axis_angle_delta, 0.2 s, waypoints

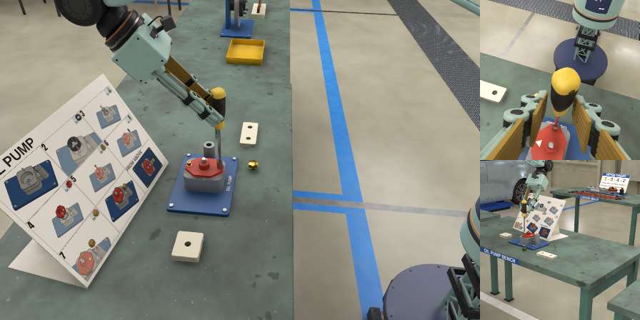R 850 -18 239, -65 -12 -75, -19 98 0, 40. Camera 714 712 691, 7 -77 -63, -99 -10 2

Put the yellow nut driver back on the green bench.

position: 0.0 0.3 0.0; rotation: -0.07 -0.01 1.00 7.5
